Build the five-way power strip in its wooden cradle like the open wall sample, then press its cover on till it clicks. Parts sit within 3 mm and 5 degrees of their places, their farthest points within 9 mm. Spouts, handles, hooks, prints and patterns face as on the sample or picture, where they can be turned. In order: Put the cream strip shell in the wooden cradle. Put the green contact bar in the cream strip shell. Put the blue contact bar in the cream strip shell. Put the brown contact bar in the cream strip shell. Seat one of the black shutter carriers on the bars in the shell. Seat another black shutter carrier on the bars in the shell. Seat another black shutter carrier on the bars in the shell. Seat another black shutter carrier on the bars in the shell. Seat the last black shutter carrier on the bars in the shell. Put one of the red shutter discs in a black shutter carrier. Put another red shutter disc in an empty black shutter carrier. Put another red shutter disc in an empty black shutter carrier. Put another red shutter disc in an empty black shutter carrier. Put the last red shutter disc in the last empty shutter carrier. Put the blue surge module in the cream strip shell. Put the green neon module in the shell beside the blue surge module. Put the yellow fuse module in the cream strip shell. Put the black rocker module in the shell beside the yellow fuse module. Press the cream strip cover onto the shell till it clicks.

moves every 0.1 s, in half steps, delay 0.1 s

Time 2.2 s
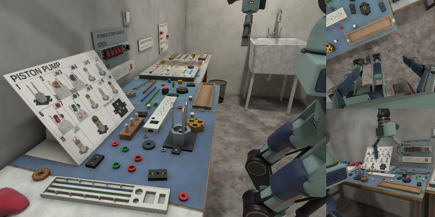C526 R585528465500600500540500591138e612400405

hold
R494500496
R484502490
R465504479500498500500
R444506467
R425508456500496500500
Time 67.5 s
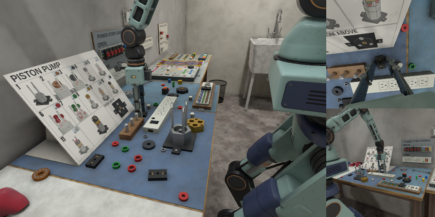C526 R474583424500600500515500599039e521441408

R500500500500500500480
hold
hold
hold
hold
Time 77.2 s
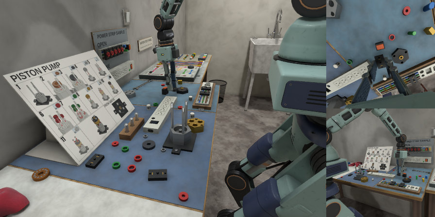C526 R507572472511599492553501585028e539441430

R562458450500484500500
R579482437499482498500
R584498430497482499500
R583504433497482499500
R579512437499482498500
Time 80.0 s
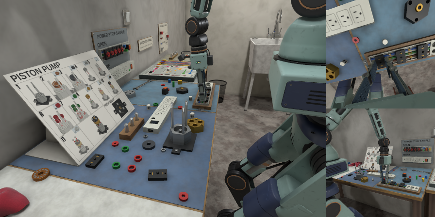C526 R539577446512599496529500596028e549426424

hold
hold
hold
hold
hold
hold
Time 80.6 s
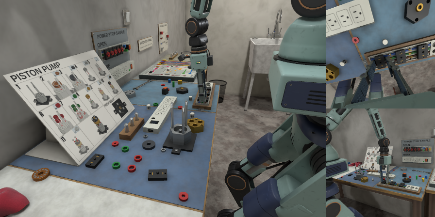C526 R539578446512599496529500596036e548427424

hold
R500488500
R497472499500500500523
R490450489
R477436476
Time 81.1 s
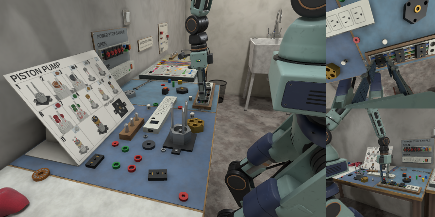C526 R539575446512599496529500596036e550425422

R453444454501500502500
R433460435500500504500
R425476423
R421482420501502502500
R420488423501502502500
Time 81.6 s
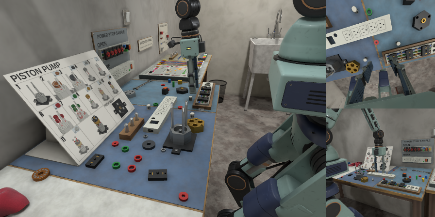C526 R526562432510599496529501596058e550415408

R420490423500500504500
R421492420500500504500
R421492420500500504500
R419494421500500504500
R419496421
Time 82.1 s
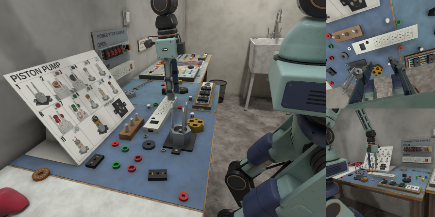C526 R504559411508600498530500595058e542415395

R422500422500500504500
R421500420
R422502422500500504500
R419504421500500504500
R419506421500500504500
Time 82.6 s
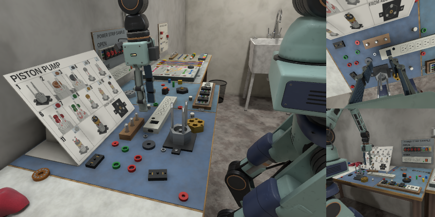C526 R483559389505600498530500595058e532419384

R422508422500502504500
R422510422500502504500
R422512422500500504500
R423518424503500505500
R432524433
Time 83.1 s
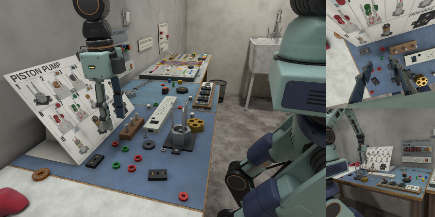C526 R461561367502600499531501595058e521429373

R450534448500500504500
R467542469
R484536486
R496526495
R502512499
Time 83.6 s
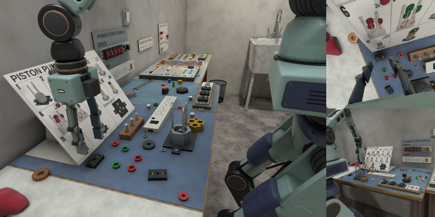C526 R449570355500600500531500595058e512440365

hold
R500500500
hold
hold
R500508500
R501518502
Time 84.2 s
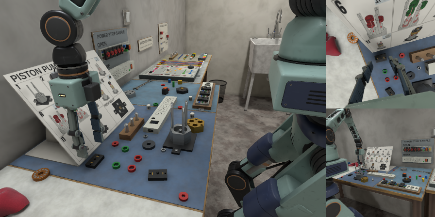C526 R449572355500600499531501595058e512441365

R501528502
R500534500
R500534500
R500532500
R500524500
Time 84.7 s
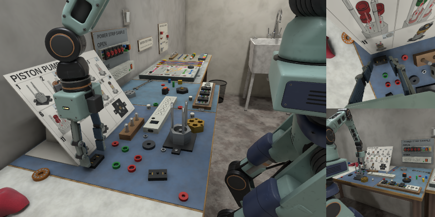C526 R449580355500600499531501595058e509446365

R500516500
hold
R500502500
R500500500500500500480
hold
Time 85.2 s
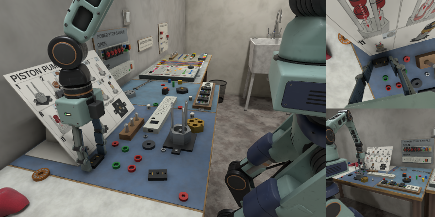C526 R449583355500600499531501595058e508448365

hold
hold
hold
hold
R500488500
R500474500
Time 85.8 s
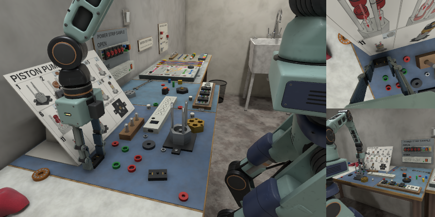C526 R449583355500600499531501595046e508448365

R504450505500502500500
R512432512500504500500
R527426533500512500500
R544434554499520498500
R558452570499526498500
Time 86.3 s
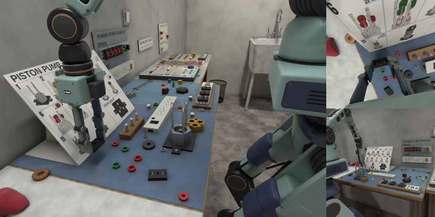C526 R452569358499600499535501594046e514437367

R566468577501530497500
R568482580501532497500
R568486580499532498500
R569490582500532500500
R568492580502532499500
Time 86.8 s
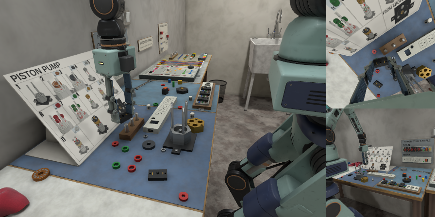C526 R470560379499600499560501580046e526423376

R570494579501530497500
R570494579499530498500
R569494582500530500500
R569496582502532499500
R570498579501532497500
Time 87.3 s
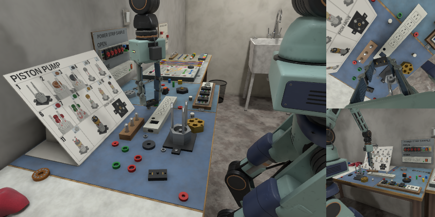C526 R488558402499600499580502559046e536416385

R571500581499532498500
R569502582500530500500
R569502582502530499500
R571504581502532499500
R568506580502532499500
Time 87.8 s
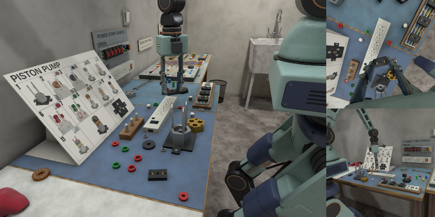C526 R507559424499600499594501533046e543414395

R568506580499530498500
R571508581499530498500
R571510581502532499500
R569512582502532499500
R569512582502532499500
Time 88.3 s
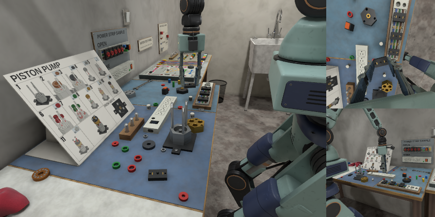C526 R526561446499600499600501503046e549416407

R567516579502530499500
R564524573502528499500
R557532566500526500500
R541542549500520500500
R526544530502512499500
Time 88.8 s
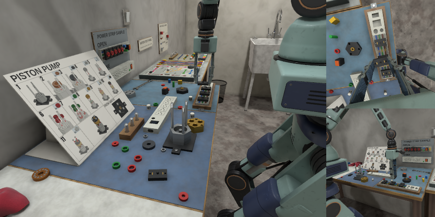C526 R544566467499600499597501476046e553422422

R511536513
R502522504
R499510498
R499504498
hold
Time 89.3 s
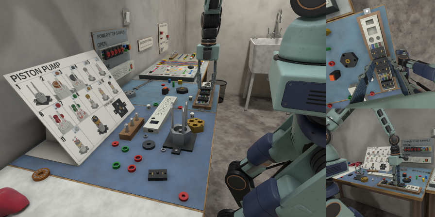C526 R547574471500600500596500471046e553428429

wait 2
R500502500
R501504502
R501508502
R500510500
R500510500
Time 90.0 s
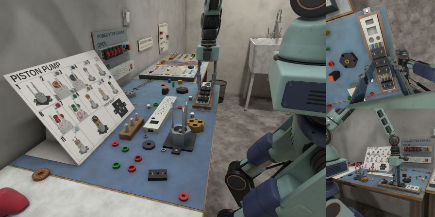C526 R547575471500600500596500471046e553429430

R500510500
R500508500
R500508500
R500510500
R500500500
hold
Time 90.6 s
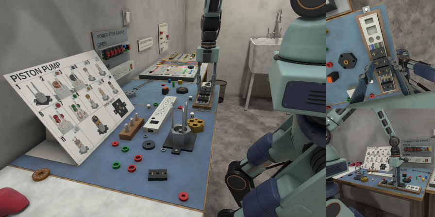C526 R547577472499600500596501471046e553430431

hold
hold
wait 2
R500500500500500500510
R500500500500500500505
hold
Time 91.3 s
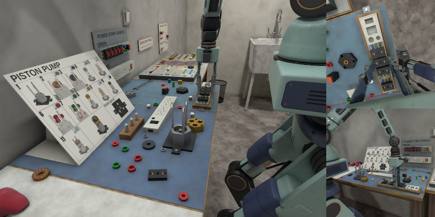C526 R547577472499600500596501471049e553430430

hold
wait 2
R500488500
R499474498500500500506
R489454486
R475442468498498501500
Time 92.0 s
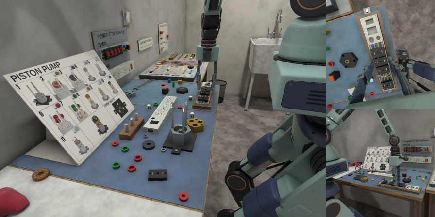C526 R547574471499600500596501471053e553428429

R457448443496496502500
R444462425494494501500
R435476416494494501500
R431484413494494501500
R428488415494494501500
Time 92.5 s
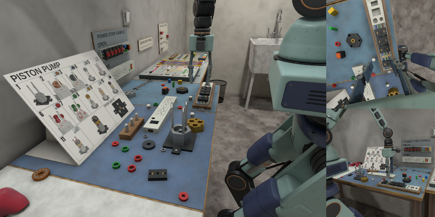C526 R535562455498600497597501474057e551418414

R424490417494494501500
R421492420494494501500
R419492424493494503500
R417494429493494503500
R414494428494494501500
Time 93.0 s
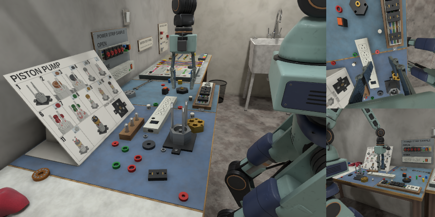C526 R514560433498600492598500480057e544416401

R411496432494494501500
R414498433495494503500
R418500427493494503500
R427502418492494502500
R444504407492492502500
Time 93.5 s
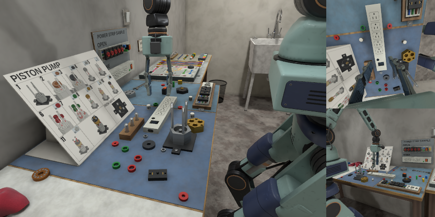C526 R491559413498599486599500486057e535419393

R459504398493492503500
R479504392495494503500
R494506392494494501500
R509508391492492502500
R522508394492494502500
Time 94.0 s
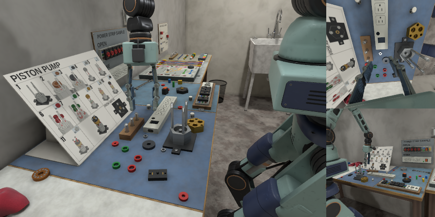C526 R482560385498598480600500492057e531420383

R529508395494494501500
R533512395494494501500
R533518399493494499500
R530524410493494499500
R523532429
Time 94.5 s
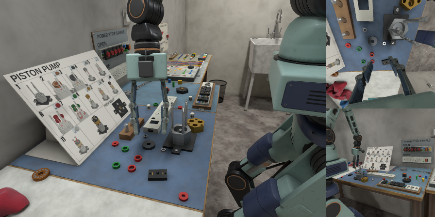C526 R490563356499597474600500498057e532419375

R516536450
R507530472
R503522488498498501500
R498512496
hold
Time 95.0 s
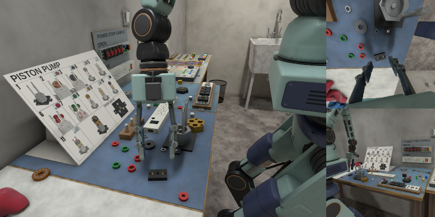C526 R494571344500596472600500500057e526423373

hold
hold
hold
R501506497
R500516496
R499526494
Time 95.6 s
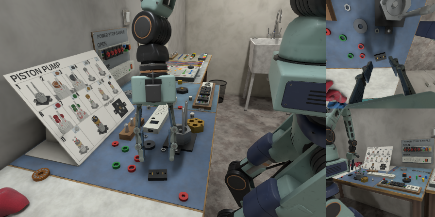C526 R493572344500596472600500500057e525424373

R500532491
R500532491
R500530491
R501524493
R501516497
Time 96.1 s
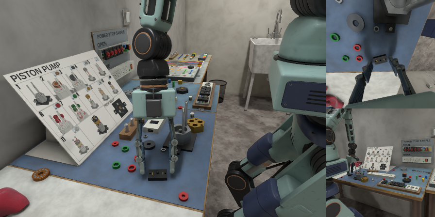C526 R493580341500596472600500501057e519431374

R499506498
hold
hold
R500500500500500500480
hold
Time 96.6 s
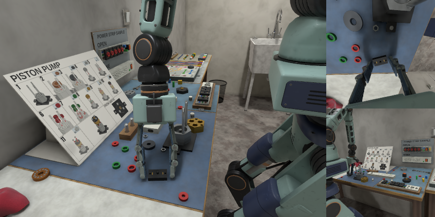C526 R493582341500596472600500500057e518432375

hold
hold
hold
hold
R502488504
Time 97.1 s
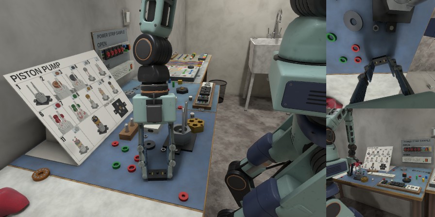C526 R493582341500596472600500500046e518432375

R502474508
R499452516
R500432522
R500414531499502498500
R499408543
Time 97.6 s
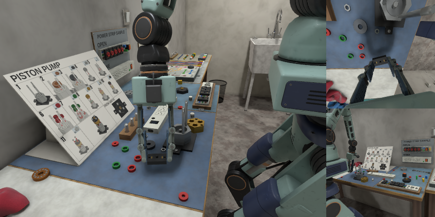C526 R494570345499596472600501500046e525424374

R498408555
R497414563502502499500
R497430577502504499500
R495448591500506500500
R496468602499506498500
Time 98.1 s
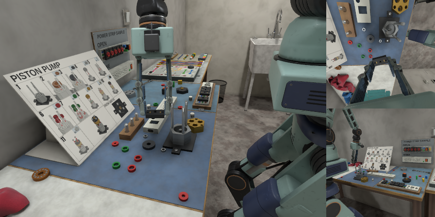C526 R493548362499596472600501497046e544410375

R502484604499506498500
R510494604502508499500
R521500608503508501500
R534506601500508500500
R545512596500508500500
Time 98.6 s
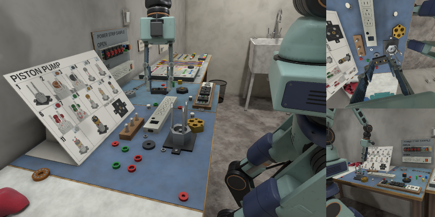C526 R496544391497596472600501491046e547409385

R556518588502508499500
R566522581502508499500
R571526577502508499500
R571528577502506499500
R568528576502506499500
